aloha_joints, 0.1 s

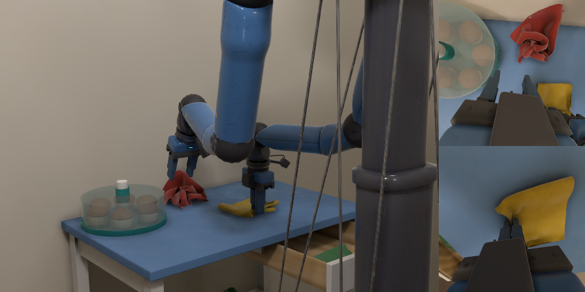R joints -19 7 82 -1 -86 -71, 463 -90 834, 4 -1 -100, 100 0 4, 7. L joints -16 13 90 -5 -79 11, 594 91 949, 42 -3 -91, -9 -100 -1, 50. Torso joints 794. Base. Camera -984 1012 1401, 81 -55 -20, -56 -83 -3
[-0.274, 0.230, 1.575, -0.086, -1.374, 0.186, 0.53, -0.329, 0.116, 1.428, -0.020, -1.509, -1.239, 0.08, 0.794, 0.000, 0.000, 0.000]

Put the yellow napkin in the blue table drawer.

[-0.274, 0.231, 1.573, -0.086, -1.374, 0.186, 0.53, -0.329, 0.117, 1.421, -0.021, -1.505, -1.239, 0.07, 0.794, 0.000, 0.000, 0.000]
